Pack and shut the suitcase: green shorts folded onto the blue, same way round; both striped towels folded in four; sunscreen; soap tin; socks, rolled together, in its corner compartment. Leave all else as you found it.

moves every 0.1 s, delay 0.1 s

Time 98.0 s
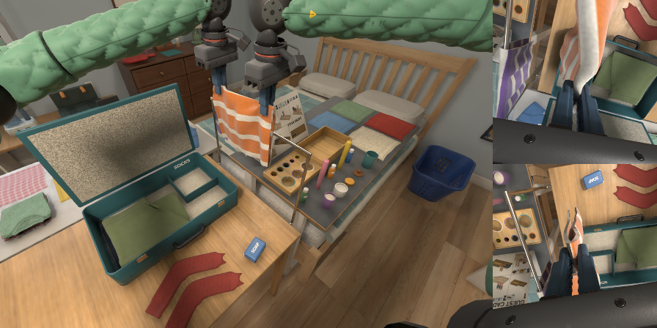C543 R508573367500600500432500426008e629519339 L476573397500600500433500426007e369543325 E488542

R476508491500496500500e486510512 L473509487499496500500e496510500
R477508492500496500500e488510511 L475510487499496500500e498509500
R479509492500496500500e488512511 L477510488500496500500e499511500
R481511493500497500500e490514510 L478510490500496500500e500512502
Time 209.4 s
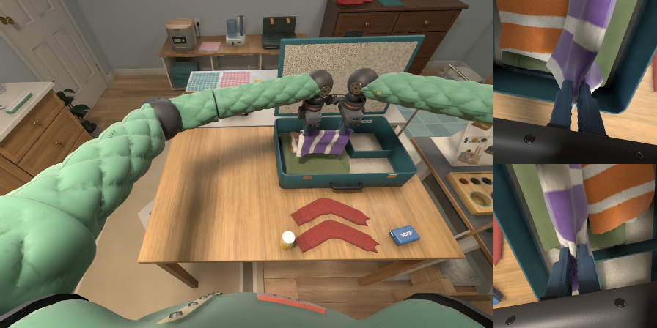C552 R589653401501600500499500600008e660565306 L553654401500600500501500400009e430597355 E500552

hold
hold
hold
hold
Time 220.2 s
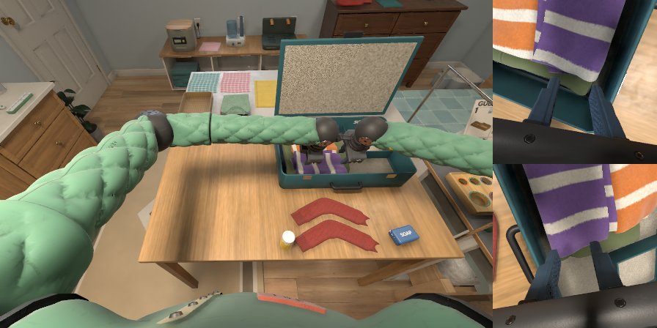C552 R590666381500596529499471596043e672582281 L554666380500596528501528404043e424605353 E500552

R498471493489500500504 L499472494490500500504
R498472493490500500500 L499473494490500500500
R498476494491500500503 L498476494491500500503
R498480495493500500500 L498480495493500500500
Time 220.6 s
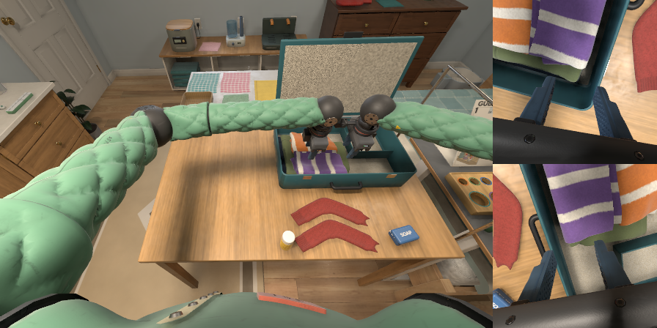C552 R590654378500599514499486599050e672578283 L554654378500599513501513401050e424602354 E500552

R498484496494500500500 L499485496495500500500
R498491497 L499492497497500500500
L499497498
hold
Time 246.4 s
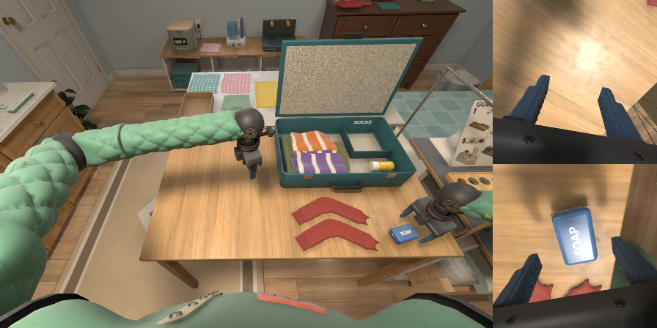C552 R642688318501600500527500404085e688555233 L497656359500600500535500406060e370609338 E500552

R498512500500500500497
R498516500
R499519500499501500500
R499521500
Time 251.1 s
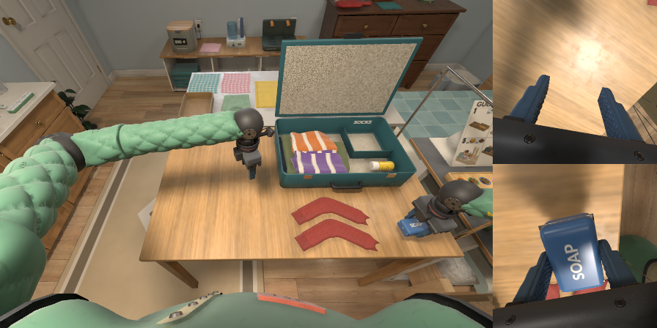C552 R642684318501600500514500401055e688554232 L497656358500600500535500406060e369609337 E500552

R498481509500511500500
R498484512500513500500
R497485515500514500500
R495484519500515500500
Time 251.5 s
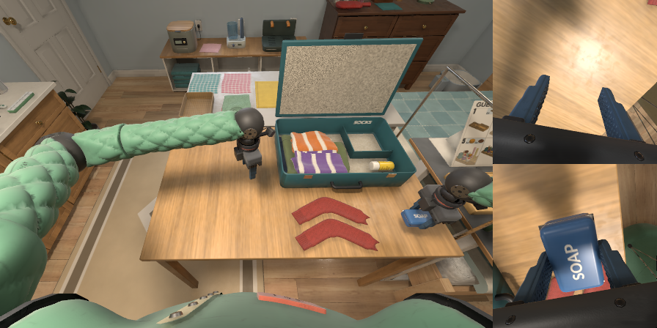C552 R642676323501600500497500400055e689553231 L498656359500600500535500406060e370609338 E500552

R494485521500516500500
R493485523500516500500
R492486524500516500500
R491488526500517500500
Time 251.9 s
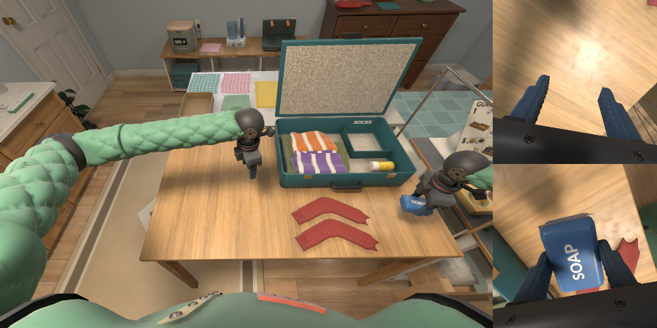C552 R639669331501600500473500404055e688554234 L497656359500600500535500406060e370609338 E500552

R491489528500517500500
R491491528500516500500
R491493528500517500500
R492497528500518500500
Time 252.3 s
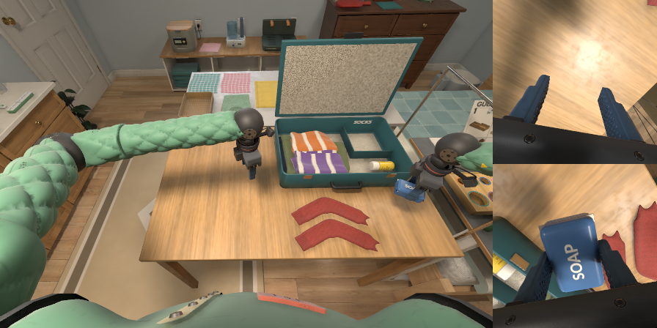C552 R636664343500600500449500414055e687556242 L497656358500600500535500406060e369609337 E500552

R493499528500517500500
R493500530500517500500
R493501530500517499500e497503523
R493501532500517499500
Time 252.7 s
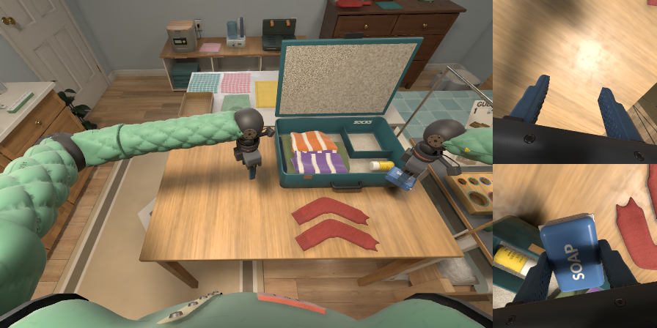C552 R634663355500600500428500431055e686560252 L497656358500600500535500406060e369609337 E500552

R493500533500517500500
R492502532500517500500
R492501531501516500500
R493501530501516500500
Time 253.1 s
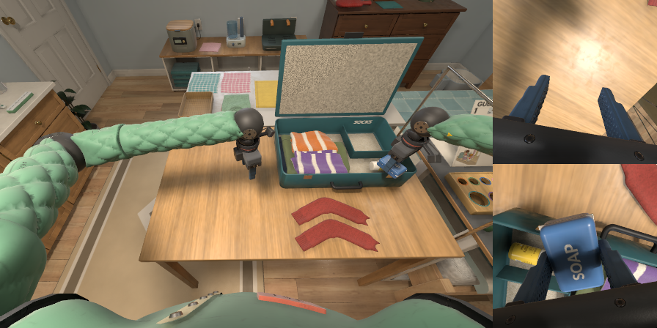C552 R631664369500600500412500452055e683562265 L497656358500600500535500406060e369609336 E500552

R494501528500516499500
R493501525500515499500
R493501522500515500500
R495501518501515500500
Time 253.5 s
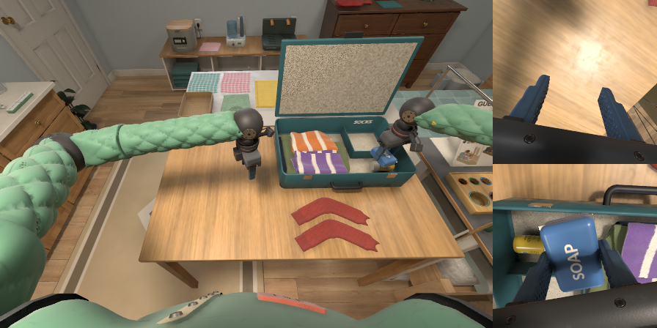C552 R628664380501600500403501474055e679565275 L497656357500600500535500406060e368609336 E500552

R495502516501514500500
R495507513500510500500
R496515511500506500500
R497524509500504500500e494507512
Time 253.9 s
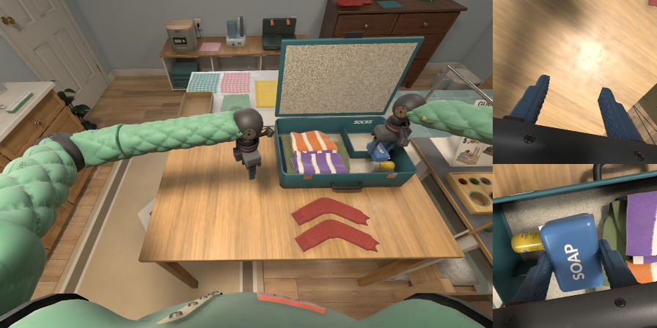C552 R627667388500600500400500492055e676567282 L497656357500600500535500406060e368609336 E500552

R497531508500504500500e493509513
R497533507501503499500e493514511
R497531505501503499500
R499518502
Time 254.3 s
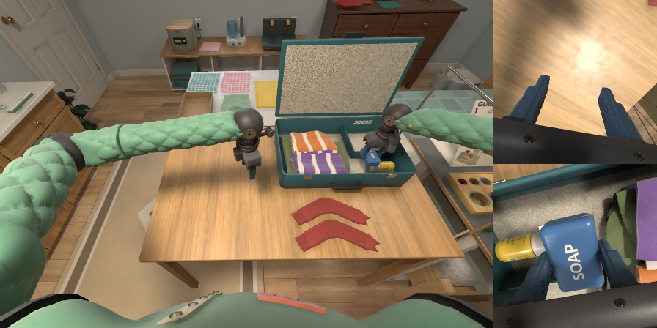C552 R626681391501600500400501498055e673571289 L497656357500600500535500406060e369609336 E500552

R499505500
hold
R497498498500500500500
R497499498
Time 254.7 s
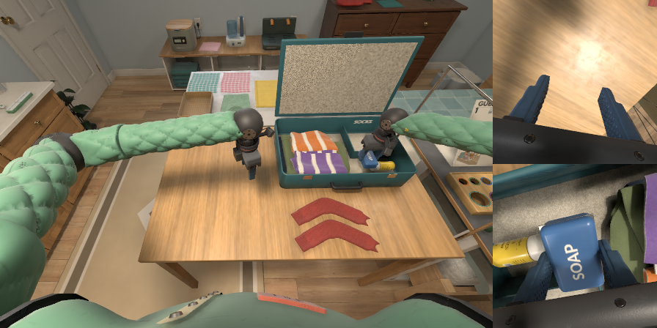C552 R626684391501600500400501499055e671573289 L496656357500600500535500406060e368609335 E500552

R498502499
R498506499
R498511499
R498514499
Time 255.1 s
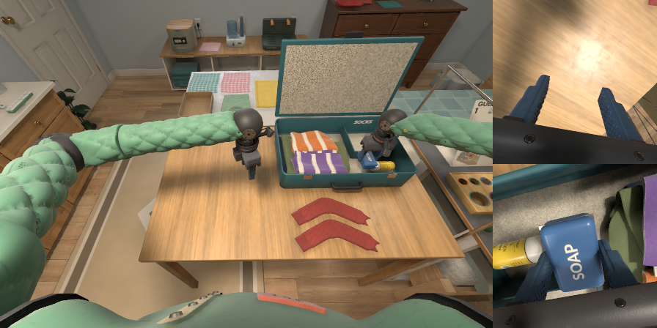C552 R626685392501600500400501499055e672574290 L497656357500600500535500406060e368609336 E500552

R498516499
R498516499
R498517499
R498516499
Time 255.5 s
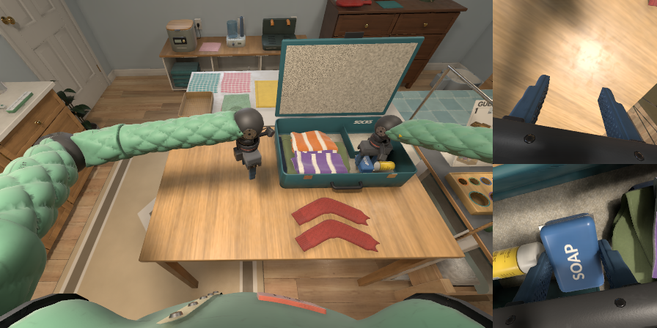C552 R625692392501600500400501499055e670577292 L497656357500600500535500406060e369609336 E500552

R498514498
R498512498
R498510498
R499508499
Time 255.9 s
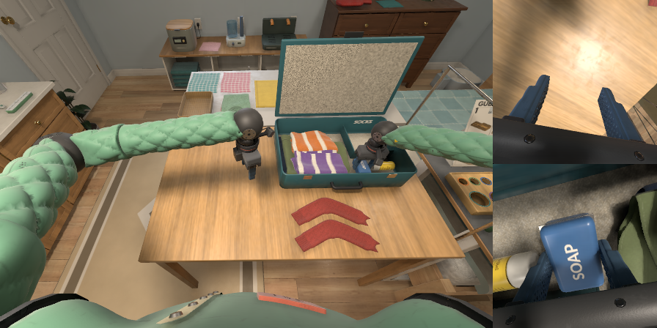C552 R625699391501600500400501499055e668580293 L496656357500600500535500406060e368609335 E500552

R499504499
hold
hold
hold
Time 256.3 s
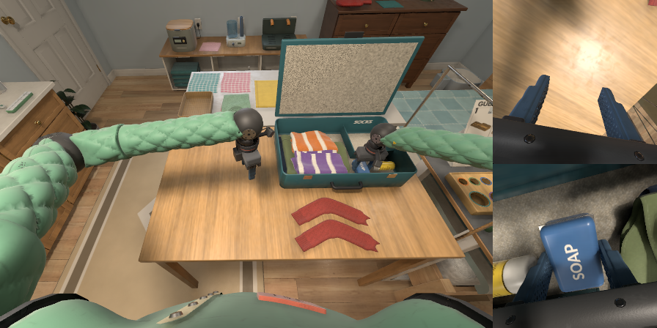C552 R625701391501600500400501499055e668581293 L497656357500600500535500406060e368609335 E500552

hold
hold
R499499498
hold
hold
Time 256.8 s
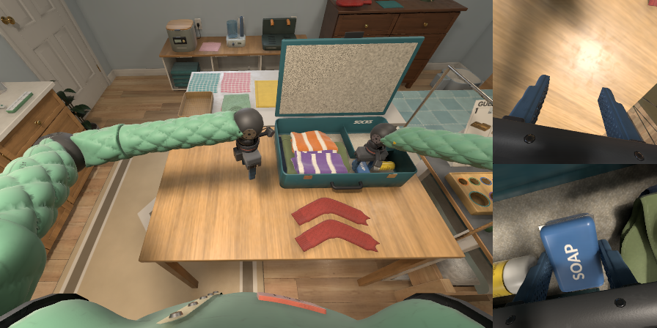C552 R625701391501600500400501499055e668581294 L497656357500600500535500406060e369609336 E500552

hold
R498499499500500500510
R498499499500500500508
hold
hold
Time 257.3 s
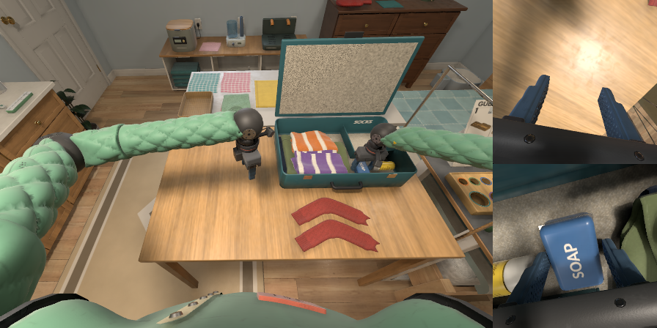C552 R625700391501600500400501499065e668581293 L497656357500600500535500406060e368609335 E500552

hold
hold
hold
hold
R499490499
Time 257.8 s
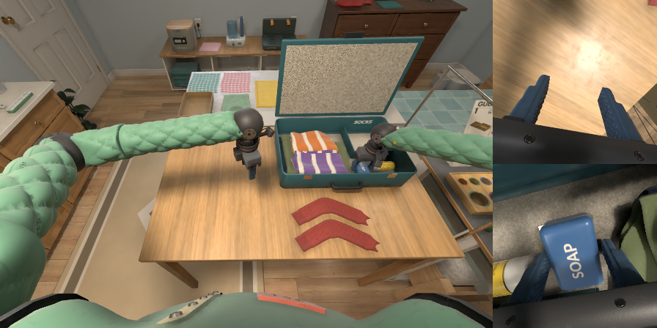C552 R625700391501600500400501499063e668581294 L497656357500600500535500406060e369609336 E500552

R499479499
R499471499
R498470498e507488491
R497467498500498500500e507487491
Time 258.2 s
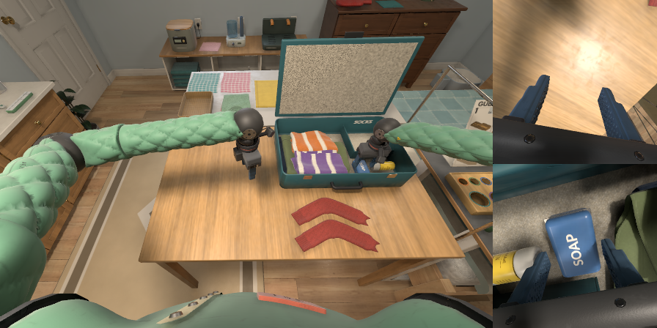C552 R625693391501600500400501499063e670578291 L497656357500600500535500406060e368609335 E500552

R497467496499496500500e508488488
R497467492499494500500e509489485
R496469488499493500500e510489482
R496470485500494500500e510489481
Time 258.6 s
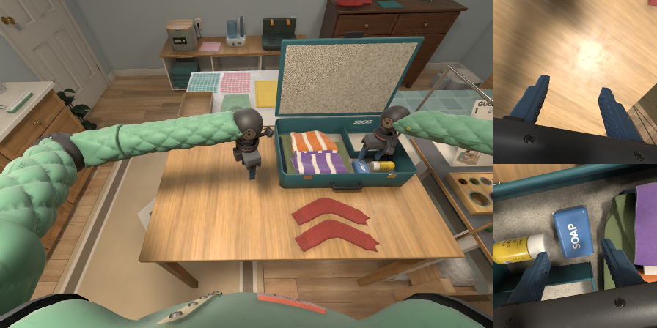C552 R624679390501600500400501494063e673572288 L496656357500600500535500406060e368609335 E500552

R495473483500494500500
R495475483500494500500
R495480485499495500500
R496489491
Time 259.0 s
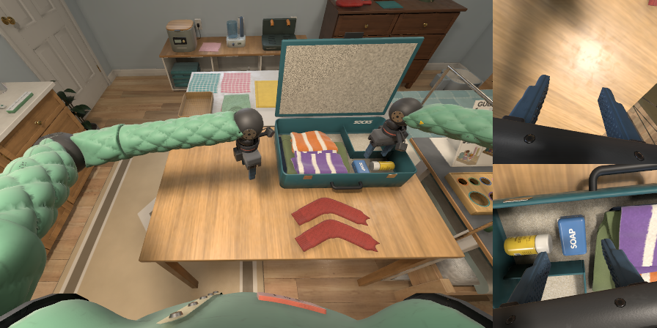C552 R623666383501600501401501484063e677567281 L497656357500600500535500406060e369609336 E500552

R497497497
hold
hold
hold
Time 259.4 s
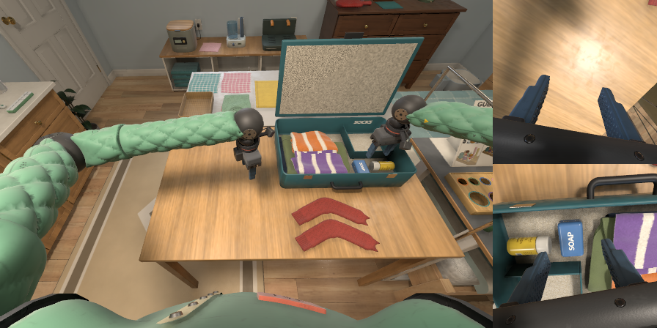C552 R623663381501600500402501482063e678566280 L497656358500600500535500406060e369609336 E500552

hold
R497500493500497500500 L503503498
R494500486500494500503 L508505495500500500503
R493500482500493500500 L512506493
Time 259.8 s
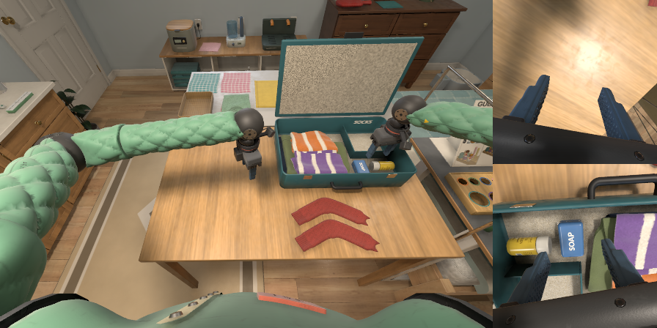C552 R622663380501600499402501480063e678566278 L498656357500600500535500406060e369609336 E500552

R493500480500492500504 L513507493500499500504
R492501478500491500500 L515509493
R491501477500490500500 L517510492501499500500
R491502476500489500500 L518511491
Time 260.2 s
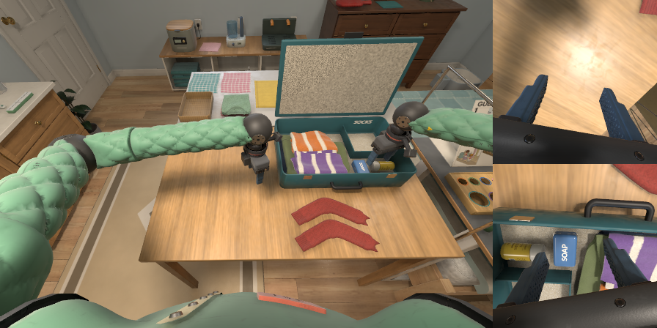C552 R620664372501600500405501469067e680565273 L504659355500600500536500407064e375613338 E500552

R491502475500488500505 L519512491500499500504
R491503475500487500500 L521514491
R491504476499487501500 L522514490500499499500
R490505476499487501500 L522515490500498499500
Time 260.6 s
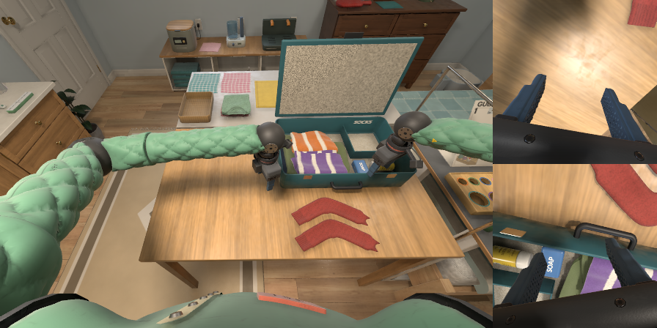C552 R617664362501600501412501452072e682564268 L513664351499600500537500407068e384617339 E500552

R490505477500486500504 L522516491500498500504
R490505478500485500500 L522518490
R490506480499486500500 L521518490500499500500
R490509481499488500500 L523518490
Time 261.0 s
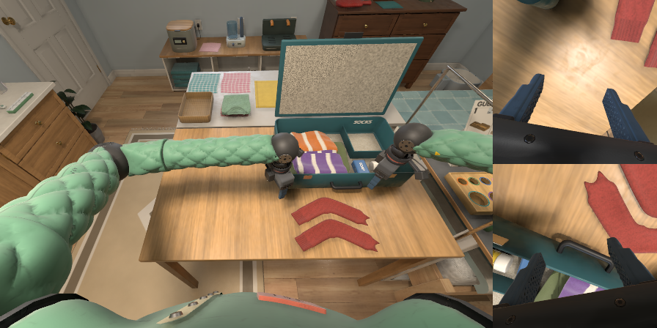C552 R613666352500600500425501434076e683564263 L523671347499600500539500408072e393623340 E500552

R490512483500490500500 L523518489e542511504
R490518483500491500500e502498491 L525520488e543511503
R490523483500491500500 L526519488500499499500e544512501
R490527485500491500500 L525520489
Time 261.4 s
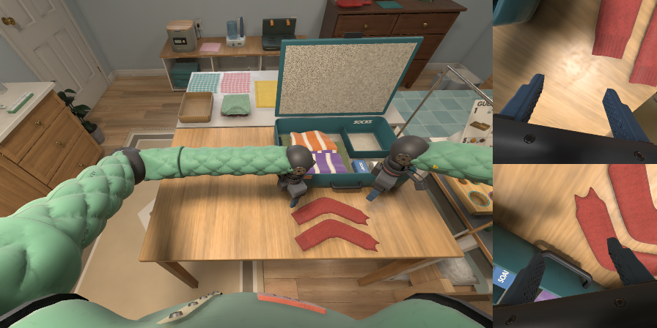C552 R609672344500600500436500423076e683564261 L534679342499600500540500408072e404627340 E500552

R491530486499492500500 L523521489
R493530489499492500500 L520521491
R493530491500492500500 L516520493
R494529493500492500500 L512521494501499500500
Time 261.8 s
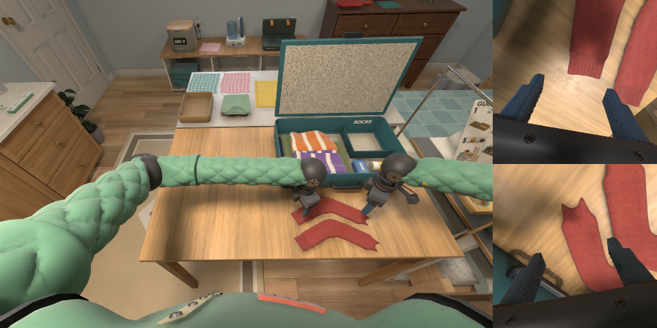C552 R606684338500600500447500415076e682568264 L544687338500600500541500409072e414633338 E500552

R496527495500493500500 L508521495
R497524497500495500500 L503520497
R497521498 L499518500
R498520499500499500500e499503502 L498519500
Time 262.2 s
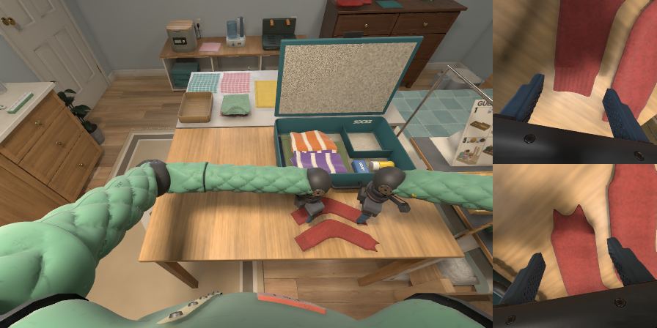C552 R604696335500600500456500410076e680572267 L548696335499600500542501409072e418637335 E500552

R498518499 L499519499
R499515500 L499517499
R499513499 L499514500
R499508499 L499508500
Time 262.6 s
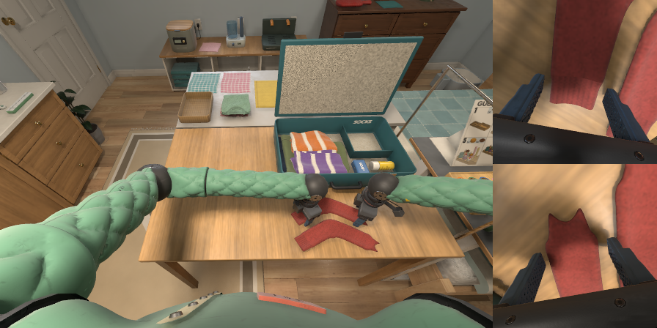C552 R604703335500600500457500410076e679575270 L548704335499600500542501409072e419639333 E500552

hold
hold
hold
R498501500500500500495 L499501500500500500495
hold
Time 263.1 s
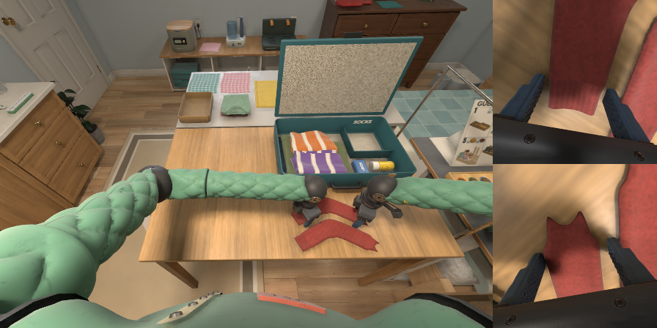C552 R604705335500600500457500410076e678576271 L548706336499600500542501409072e419640333 E500552

L499501499500500500497
hold
hold
hold
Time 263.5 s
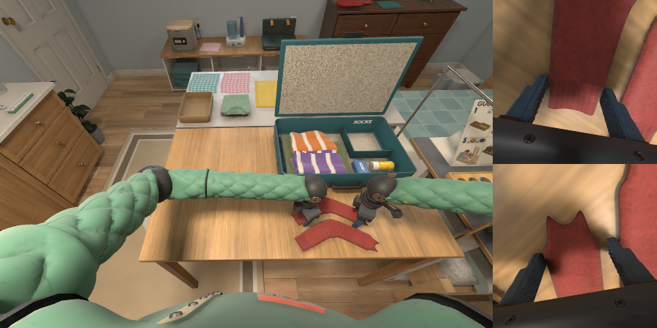C552 R604706335500600500457500410076e678576271 L548706335499600500542501409065e419640333 E500552

R498500499500500500497
hold
R499501500500500500495 L499501500500500499495
R499501500
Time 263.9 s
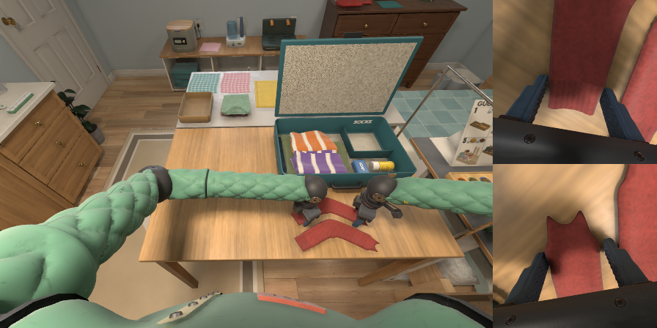C552 R604705335500600500457500410068e678576271 L548706335499600500542501409065e419640333 E500552

R499500500500500500497 L499501500500500500500
R498500500500500499495 L499500500500500500497
R498501499500500499490 L499500500500500500496
hold
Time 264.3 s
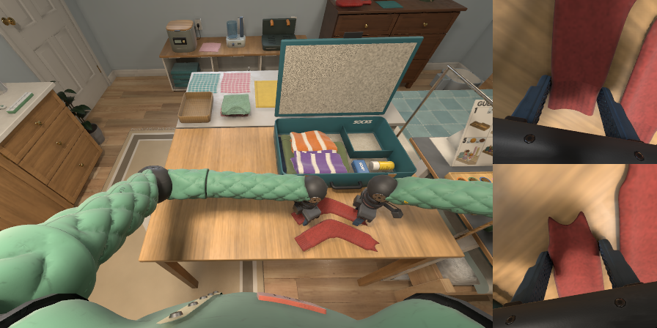C552 R604705335501600500457500410058e678576271 L549706336500600500542500409057e419640333 E500552

R499501500500500500510
hold
hold
hold
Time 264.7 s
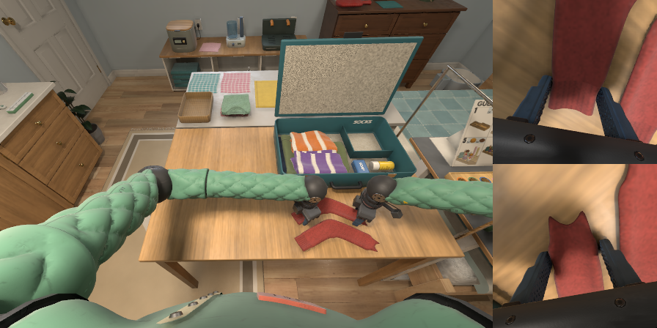C552 R604705335501600500457501410060e678576271 L549705336500600500542501409056e419640333 E500552

R498500500500500500495 L499501500500500500495
hold
L499501500500500500497
R499501499499500500496
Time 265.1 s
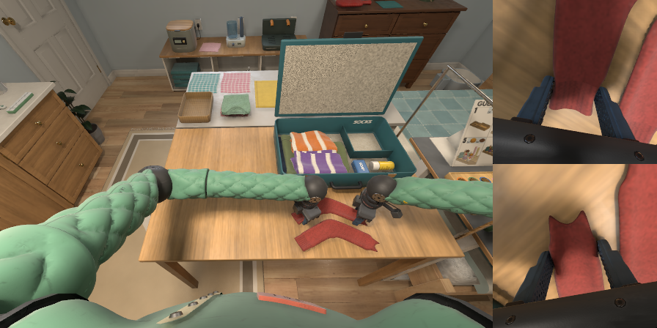C552 R604705335501600500457501410055e678576271 L549706336500600500542501409048e419640333 E500552

hold
R499501500500500500500
R498501500500500500495 L499501500500500500495
R498500499
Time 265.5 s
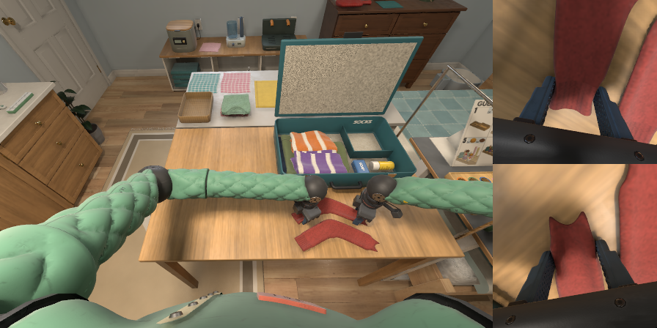C552 R604705335501600500457500410046e678576271 L549706336500600500542501409043e419640333 E500552

R498500499500500500495 L498501500500500500497
hold
L499501499
hold
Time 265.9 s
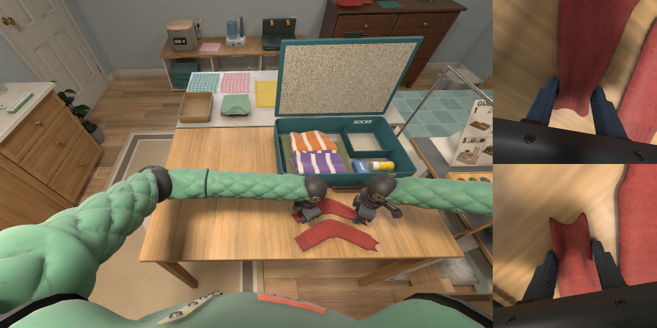C552 R604705335500600500457500410041e678576271 L548706336499600500542501409040e419640333 E500552

R499501500500500500495 L499501500500500500495
hold
R499501499500500500497 L499501500500500500497
hold
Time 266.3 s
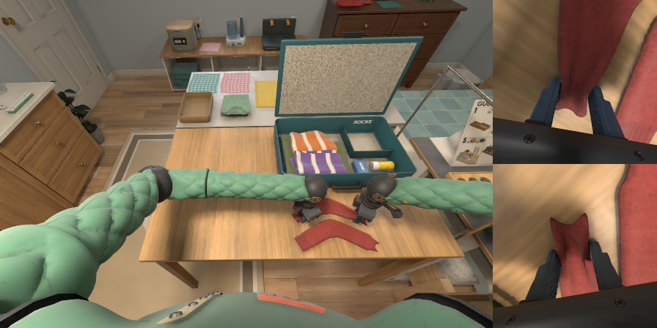C552 R604705335500600500457500410033e678576271 L548706336499600500542501409032e419640333 E500552

hold
R498500500
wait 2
L499501500500500499503
hold
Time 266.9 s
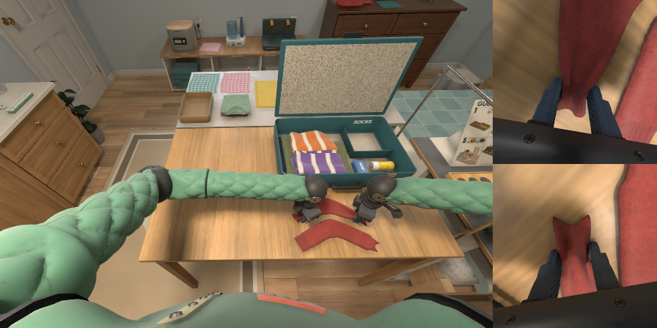C552 R604705335500600500457500410033e678576271 L548706336499600500542501409032e419640333 E500552

hold
R499501500500500500495 L499501499500500500495
hold
hold
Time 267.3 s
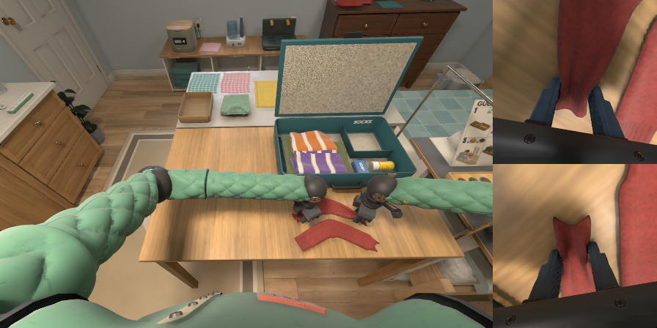C552 R604705335500600500457500410028e678576271 L549706335500600500542500409035e419640332 E500552

R498500499500500500497
hold
L499501500500500500495
R499501500
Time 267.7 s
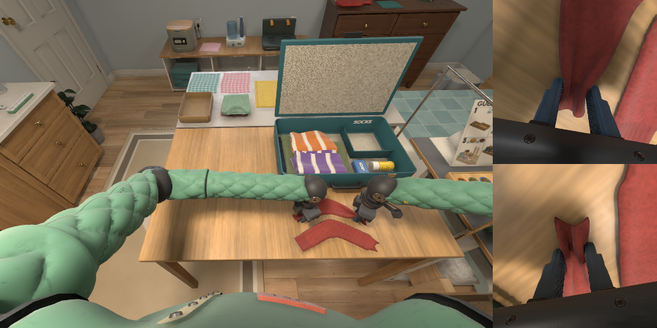C552 R604705335500600500457500410025e678576271 L549706335500600500542500409025e419640332 E500552

hold
R499501500500500500495 L498500500500500500495
hold
R498501499499500500496 L499501500500500500496
